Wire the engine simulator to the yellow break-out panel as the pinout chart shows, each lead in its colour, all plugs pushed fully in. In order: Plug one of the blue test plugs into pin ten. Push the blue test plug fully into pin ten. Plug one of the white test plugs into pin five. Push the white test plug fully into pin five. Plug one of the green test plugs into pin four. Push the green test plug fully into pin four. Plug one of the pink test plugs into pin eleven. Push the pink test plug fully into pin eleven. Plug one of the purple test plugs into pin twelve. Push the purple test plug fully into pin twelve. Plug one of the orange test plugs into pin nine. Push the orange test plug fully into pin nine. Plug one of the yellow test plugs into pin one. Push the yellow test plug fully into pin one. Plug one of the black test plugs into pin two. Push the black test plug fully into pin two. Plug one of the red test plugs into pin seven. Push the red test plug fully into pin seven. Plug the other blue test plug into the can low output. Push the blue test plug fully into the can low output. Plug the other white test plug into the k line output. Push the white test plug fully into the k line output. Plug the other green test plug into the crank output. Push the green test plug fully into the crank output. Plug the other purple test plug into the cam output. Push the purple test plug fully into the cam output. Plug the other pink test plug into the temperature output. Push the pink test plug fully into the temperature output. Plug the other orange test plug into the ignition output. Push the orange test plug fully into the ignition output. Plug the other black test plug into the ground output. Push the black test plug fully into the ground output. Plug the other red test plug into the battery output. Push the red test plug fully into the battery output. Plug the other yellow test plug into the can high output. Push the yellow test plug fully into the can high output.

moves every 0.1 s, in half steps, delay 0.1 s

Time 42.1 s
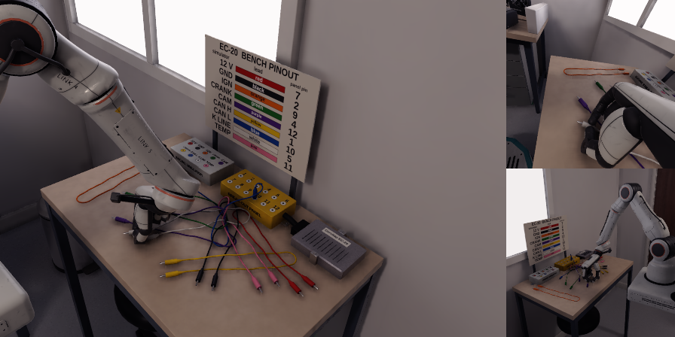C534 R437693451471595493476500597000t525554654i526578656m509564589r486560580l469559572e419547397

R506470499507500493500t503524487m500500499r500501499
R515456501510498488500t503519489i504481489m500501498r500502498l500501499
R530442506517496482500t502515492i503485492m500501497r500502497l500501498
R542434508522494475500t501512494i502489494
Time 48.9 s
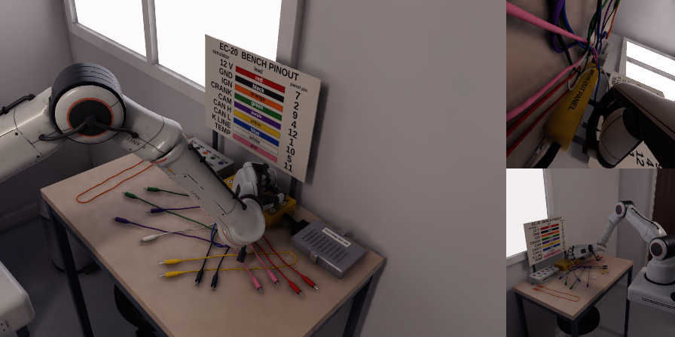C534 R527674483573527562435499576000t522554654i526578657m509564589r486562579l469560572e442572395

R497512496
R499508496
R498508498
hold
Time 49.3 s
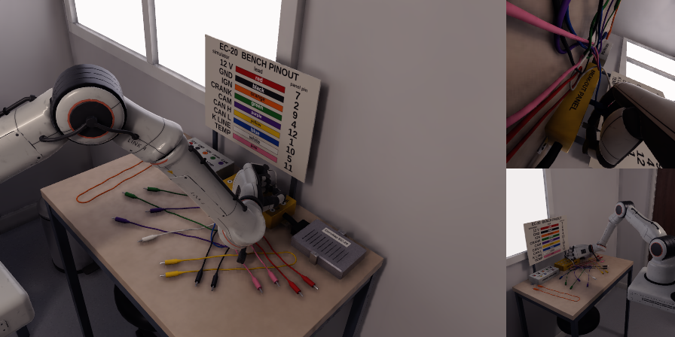C534 R528675483573527562435499576000t522554655i526578658m509564589r486562579l469560572e442573395

hold
R498508500
hold
hold
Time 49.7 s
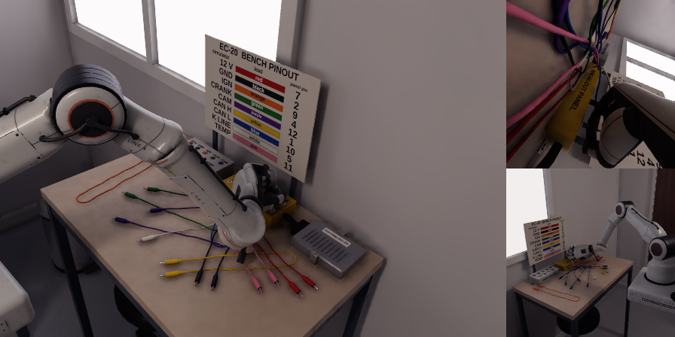C534 R528675483573528562435499576000t522554655i526578658m509564589r486562579l469560572e442573395

hold
hold
hold
hold
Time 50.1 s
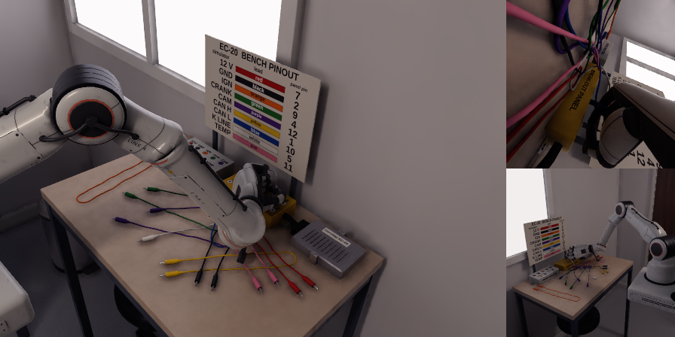C534 R528675483573528562435499576000t522554655i526578658m509564589r486562579l469560572e442573395

R498504500t506524486i505476484m500500501r499499501l500500501
R498500500t504514492i503486490m500499507r499500504l501499502
Rt503501498i501500497m499501510r500495508l501497506
R498498500500500500500t502495500i499506499m499499513r501496512l501497510
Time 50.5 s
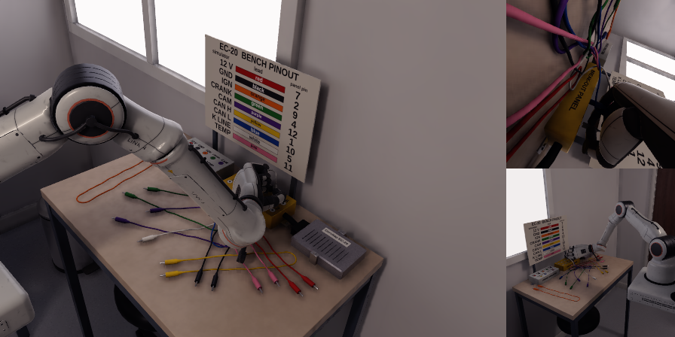C534 R528675483573528562435499576000t522554654i526578657m509563593r485561582l469559574e442573395

R500488502492500510500t502495501i499506500m499499510l501498508
R503478506483500518500t501495501i499505501m500498508r500500506l501499505
R505470505478500523500t500498500i500501500m500500505
R502476502478500523500m500500501l500500502
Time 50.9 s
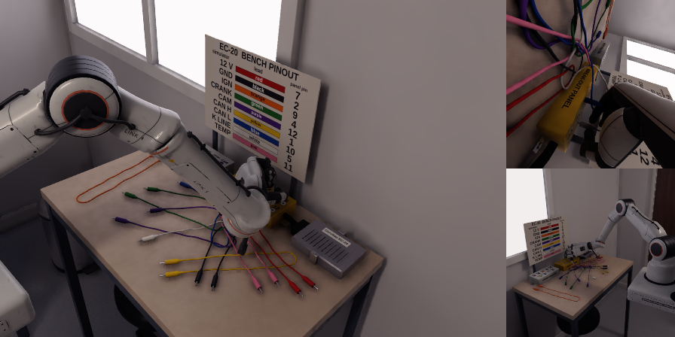C534 R528672484569542559435499576003t525548654i525585657m509561607r486557594l470555584e439568395

R502484500486500513500t500501500i500499500m500501499
R500494500495500505500
Ri500499500
Rt500502500i500497500l501500500
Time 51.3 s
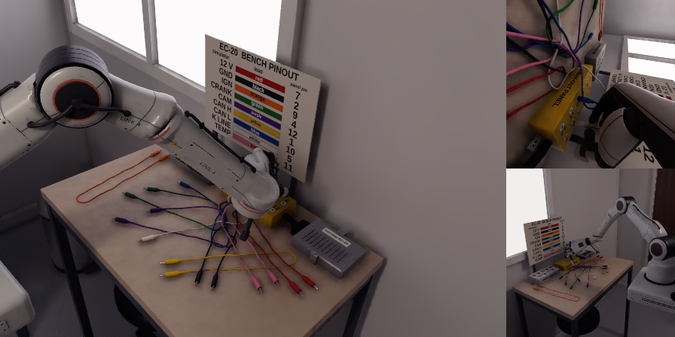C534 R528671484566550556435500576003t525549654i525585657m509562606r486557594l469556585e438566395

Rt500504500i501495500
Rt500504500i501495500
Rt500504500i501495500
Rt500503500i500495500
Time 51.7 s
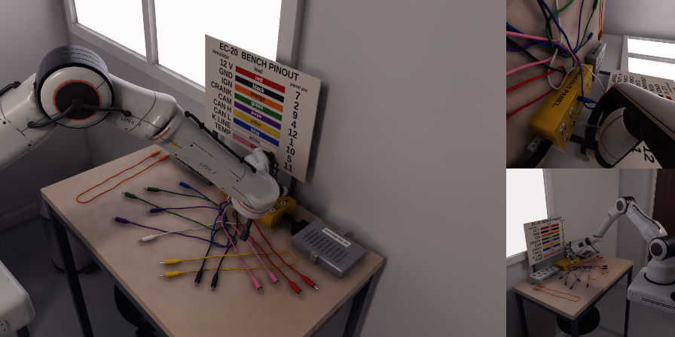C534 R528671484566550556435500576000t525553655i527579657m509562606r486557594l470556585e438566395

Rt500499500i500499499
Rt501509495i501490494m500500497r500500498l500500498
Rt503519489i504481488m500499495r500500496l500500496
Rt504526485i505476484r500500496l501500496
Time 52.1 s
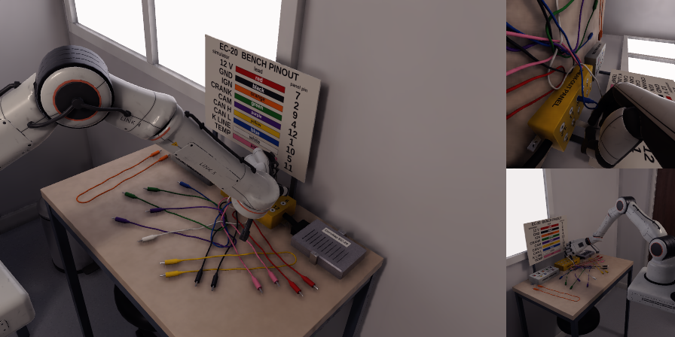C534 R528671484566550556435500576000t525554654i526576656m509562603r486557592l470556583e438566395

Ri505477485m500500495r500500496l501501496
Rm500500495r500500496l501501496
Rm500500496r500501496
Rm500500496r500501496l500501497
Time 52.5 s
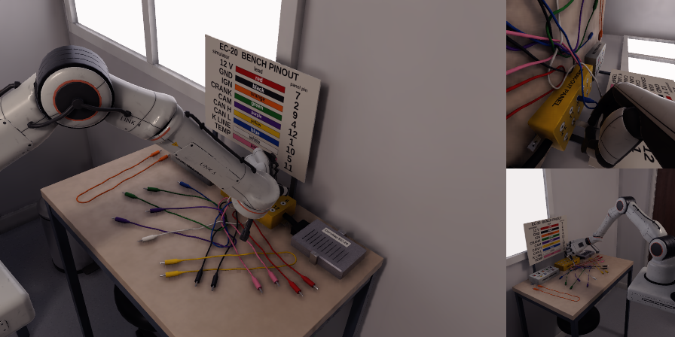C534 R528671484566550556435500576000t525555654i526576656m509561597r486557586l470557578e438566395

Rm500500496r500501496l500501497
Rm500500496r499501496l500501497
R496498501m500501496r499501497l500501497
hold
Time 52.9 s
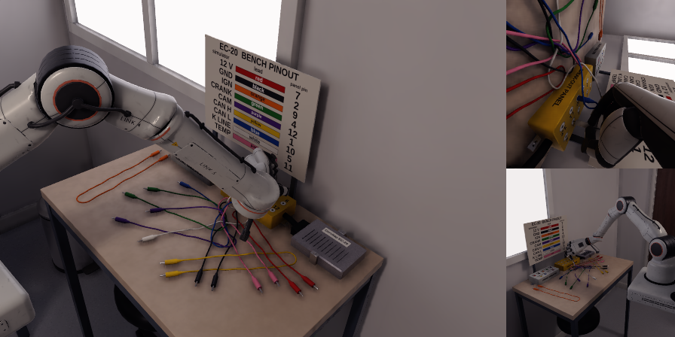C534 R528671484566550556435500576000t525555654i526576656m509562592r486558582l470558574e438566395

Rm500502498r500502498l500501498
hold
hold
R498502498m500500499r499502499
R495508497
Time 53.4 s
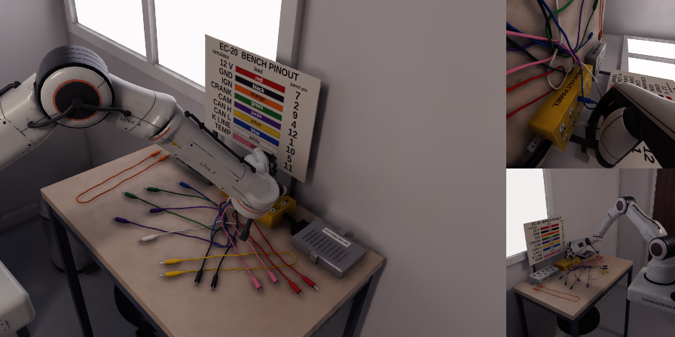C534 R528671484566550556435500576000t524555655i526576656m509564590r486560580l469559572e438566396

R495518497500500502500
R495528495
R495538495
R493546493
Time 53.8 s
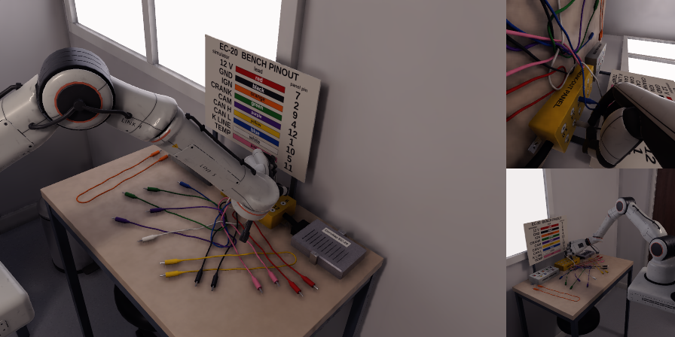C534 R528672484566549557435500576000t522555654i526576656m509564589r485561579l469559572e438567396

R493552493
R495554493
R495554493
hold
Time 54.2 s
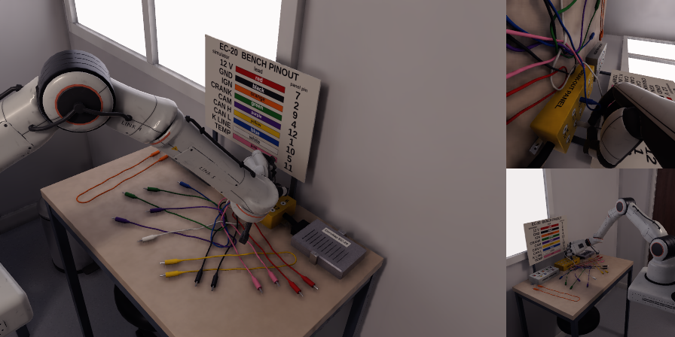C534 R528672484566549557435499576000t521556653i526577655m509564589r485561579l469559572e439568396

R493554493
R493542497
R495528497
R495512497
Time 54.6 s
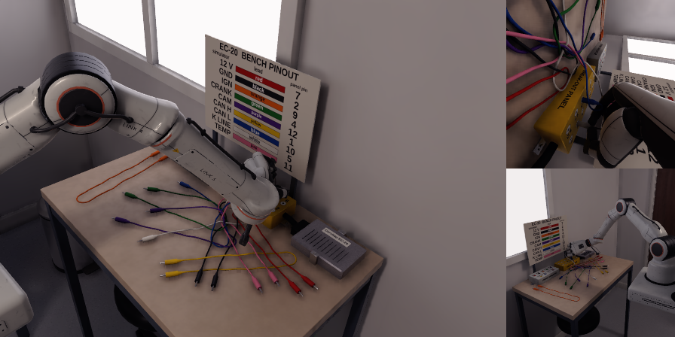C534 R528674484566550557435499576000t521555653i526577655m509564589r485561579l469559572e439568396

R498498498
R498490498t507525486l500500501
R498488498t505518490i504484490m500500503r500499502l501499502
R498486498t503504497i501498497m500498509r500498505l501498504
